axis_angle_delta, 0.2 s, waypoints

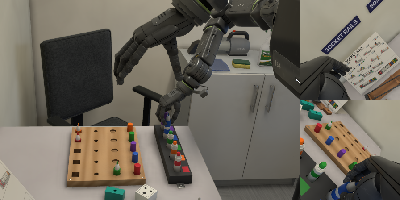R 365 -268 99, -1 0 -100, 99 13 -1, 14, tips 13 27 104, 20 53 105, 5 54 105, -9 35 47, -18 35 43. L 528 265 486, 0 0 -100, -100 0 0, 81, tips 13 10 103, 18 -89 104, 3 -90 105, -11 -90 102, -24 -88 86. Base. Camera 621 836 720, -15 -89 -43, -99 13 7

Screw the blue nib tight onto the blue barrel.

right position: 0.2 0.1 0.0; rotation: -0.02 -0.05 -1.00 19.5; gripper: 1.4; thumb: 0.0 -0.1 0.0; index: 0.0 0.1 0.0; middle: 0.0 0.1 0.0; ring: 0.0 0.0 0.0; little: 0.0 0.0 0.0
left position: 0.1 0.0 0.0; rotation: -0.90 0.43 0.04 0.1
base: 0.0 0.0 0.0
